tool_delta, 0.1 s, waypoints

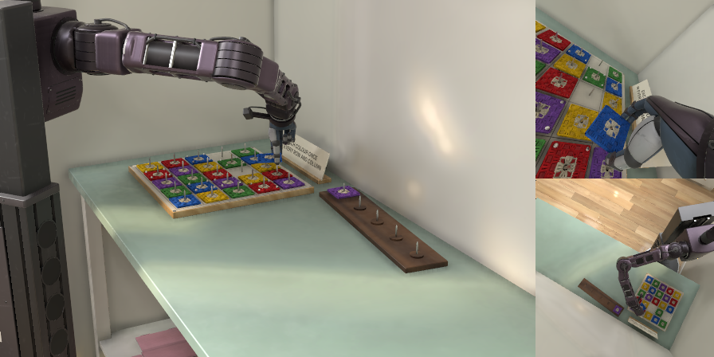R 13 637 1917, 0 100 0, 1 0 100, 55, tips 12 6 104, 20 73 105, 5 73 105, -8 35 49, -18 34 45. Base. Camera 717, 0 34 94, 100 1 0

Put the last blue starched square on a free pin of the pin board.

R566564510500500455485t501507500i500497500m501497500r500500500l500500500 B500500500
